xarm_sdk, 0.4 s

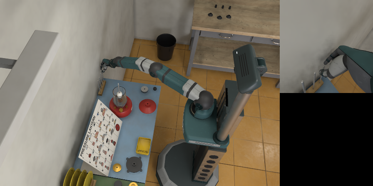R 797 -371 170, 44 23 -87, 46 -89 0, 10, tips 15 28 125, 15 64 125, 6 43 74. Base. Camera 280 920 1763, 10 -57 -81, -99 -16 0
arm.set_servo_cartesian([796.8, -371.3, 170.2, -179.9, -29.9, 27.3])
arm.set_gripper_position(93)
arm.move_thumb(15.0, 28.3, 124.7)
arm.move_index(15.2, 64.1, 125.4)
arm.move_middle(6.4, 43.4, 73.7)
base.move(0.0, 0.0, 0.0)

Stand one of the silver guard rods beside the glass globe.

arm.set_servo_cartesian([797.1, -371.4, 167.5, -180.0, -30.0, 27.4])
arm.set_gripper_position(39)
arm.move_thumb(15.3, 33.7, 124.0)
arm.move_index(15.7, 58.8, 124.7)
arm.move_middle(6.2, 43.4, 72.9)
base.move(-0.1, 0.0, 0.0)
